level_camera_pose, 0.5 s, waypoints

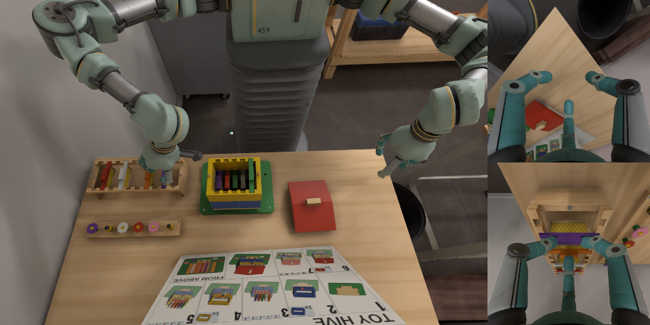R -264 616 298, -38 93 -1, -44 -19 -88, 35, tips 0 -28 147, 24 15 147, -17 10 145. L 387 601 303, 0 100 0, 98 0 -18, 59, tips 0 38 146, 33 -19 147, -33 -19 147. Base. Camera 705, -3 89 46, 100 3 0
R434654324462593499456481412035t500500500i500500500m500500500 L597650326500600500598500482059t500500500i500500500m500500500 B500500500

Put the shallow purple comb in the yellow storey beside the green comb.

R444634322462593499456481412021t500504499i495495498m498501500 L597650326500600500598500482060
